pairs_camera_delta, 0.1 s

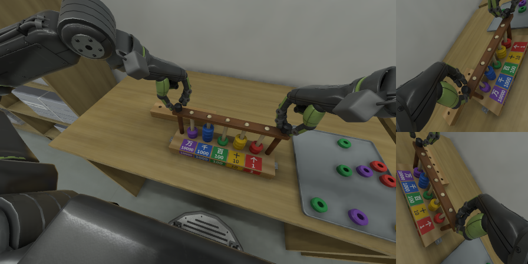R 216 -13 344, 0 59 81, -32 -76 56, 13, tips 15 31 124, 24 57 125, 6 61 125, -10 43 56, -22 42 51. L -57 -80 392, 6 61 79, -78 52 -34, 21, tips 14 -29 124, 24 -64 125, 6 -65 125, -10 -43 57, -22 -41 51. Base. Camera 1224, 0 -62 -78

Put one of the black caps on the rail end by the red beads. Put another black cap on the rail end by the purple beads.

R: position x=+0 y=+0 z=+0 rotation rx=-0.1 ry=+0.0 rz=+0.0 grip=-13 thumb thumb_x=+1 thumb_y=+13 thumb_z=-4 index index_x=-1 index_y=-5 index_z=-2 middle middle_x=+0 middle_y=-9 middle_z=-4 ring ring_x=+0 ring_y=+0 ring_z=+0 little little_x=+1 little_y=+0 little_z=+0 | L: position x=+0 y=-8 z=-8 rotation rx=-0.1 ry=-0.8 rz=+1.0 grip=-10 thumb thumb_x=+1 thumb_y=-5 thumb_z=+0 index index_x=+0 index_y=+4 index_z=+0 middle middle_x=+1 middle_y=+4 middle_z=+0 ring ring_x=+0 ring_y=+3 ring_z=+10 little little_x=+1 little_y=+2 little_z=+9
